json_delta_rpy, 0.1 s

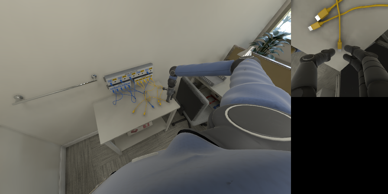R 593 -577 52, -8 -4 -100, 55 -84 -1, 24, tips 0 -24 176, 15 23 178, -15 22 178. Base. Head -27 51. Camera 124 -45 922, 56 -28 -78, -45 -89 0

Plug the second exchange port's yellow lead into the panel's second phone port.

{"arm": {"position": {"x": -0.2, "y": -0.3, "z": 3.8}}}
